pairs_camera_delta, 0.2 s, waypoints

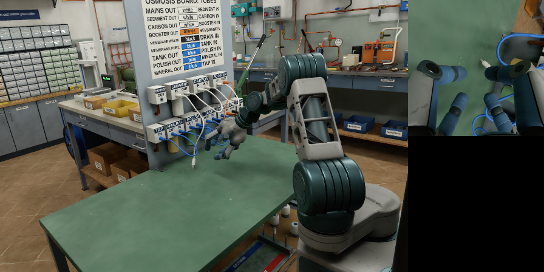R 45 50 1126, -53 61 59, -16 -76 63, 44, tips 0 -32 157, 32 0 157, 0 32 157, -32 0 157. Base. Camera 538, -8 -94 -34

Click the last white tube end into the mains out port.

position x=-4 y=+3 z=+10 rotation rx=+8.1 ry=-11.5 rz=-8.6 grip=+1 thumb thumb_x=+0 thumb_y=+0 thumb_z=+0 index index_x=+0 index_y=+0 index_z=+0 middle middle_x=+0 middle_y=+0 middle_z=+0 ring ring_x=+0 ring_y=+0 ring_z=+0 | base forward=+0 left=+0 turn_left=+0.0
